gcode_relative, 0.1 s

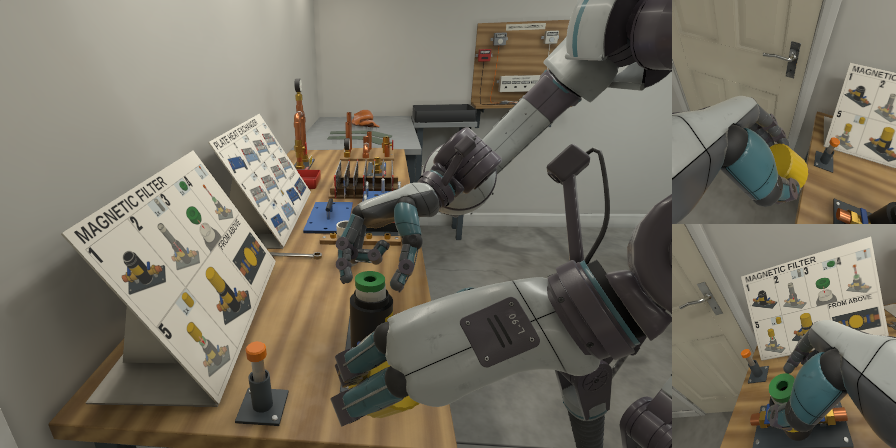R 701 28 137, 42 59 -69, 82 -57 1, 36, tips 21 19 153, 22 97 154, 8 54 93. L 772 266 179, 12 -63 -77, -98 -18 0, 50, tips 21 -23 153, 30 -92 154, 6 -94 154. Base. Camera 900 554 457, -25 -89 -39, -96 28 -3

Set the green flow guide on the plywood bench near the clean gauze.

T1 G91 G1 X0.0 Y0.0 Z0.0 A0.0 B0.0 C0.0 S27.6
T1 M100 (thumb) 0.0 3.6 0.0
T1 M100 (index) 0.5 -3.5 0.0
T2 G91 G1 X0.0 Y0.0 Z0.0 A0.0 B0.0 C0.0 S35.0
